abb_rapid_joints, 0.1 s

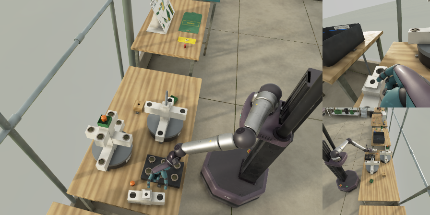R joints -78 88 -49 72 -25 -42 129, 450 600 128, -25 70 -67, 94 34 0, 52, tips 15 1 125, 15 93 126, 6 44 74, -10 40 66, -21 39 60. Torso joints 708. Base. Camera 270 1004 1359, 24 -58 -78, -91 -41 2
MoveAbsJ [-78.4,88.4,-48.7,71.9,-25.2,-41.9,128.6], vmax, fine, tool0;
g_MoveTo 52.0;
Set_thumb [15.0,1.2,124.6];
Set_index [14.9,92.7,125.6];
Set_middle [6.4,43.7,74.0];
Set_ring [-9.8,40.3,66.0];
Set_little [-21.3,38.7,59.7];
Set_torso [708.4];
Set_base [0.0,0.0,0.0];

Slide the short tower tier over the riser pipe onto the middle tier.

MoveAbsJ [-74.7,90.7,-48.3,64.8,-27.0,-39.9,129.9], vmax, fine, tool0;
g_MoveTo 52.3;
Set_thumb [15.0,0.8,124.6];
Set_index [15.0,92.6,125.5];
Set_middle [6.4,43.7,73.7];
Set_ring [-9.9,40.4,65.8];
Set_little [-20.6,38.8,59.1];
Set_base [0.3,-0.2,0.0];
